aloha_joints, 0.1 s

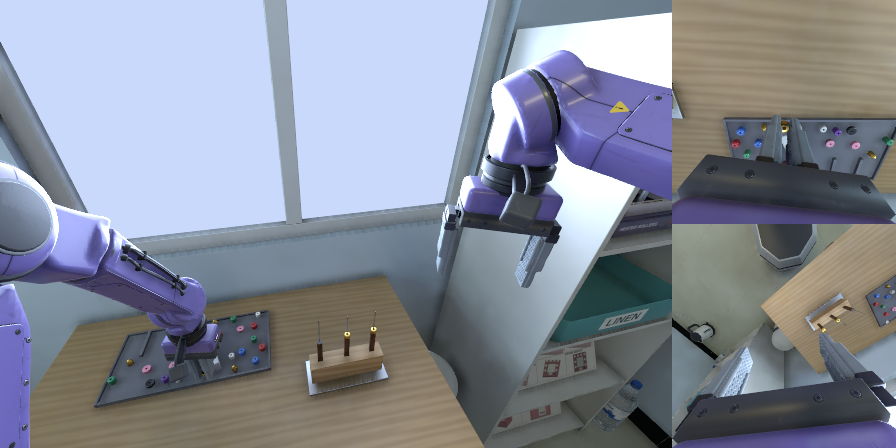R joints 140 24 69 80 90 125 -173, 478 -101 449, 0 0 -100, 0 100 0, 94. L joints 149 16 -17 116 -2 -34 12, 420 390 108, 0 1 -100, -30 95 1, 12. Torso joints 718. Base. Camera 137 22 698, 83 21 -51, 24 -97 0
[2.593, 0.286, -0.293, 2.027, -0.028, -0.591, 0.210, 0.13, 2.441, 0.422, 1.197, 1.392, 1.567, 2.178, -3.013, 1.00, 0.718, 0.000, 0.000, 0.000]

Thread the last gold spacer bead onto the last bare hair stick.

[2.642, 0.156, -0.161, 2.014, 0.080, -0.711, 0.352, 0.01, 2.441, 0.423, 1.198, 1.393, 1.567, 2.177, -3.011, 1.00, 0.718, 0.000, 0.000, 0.000]
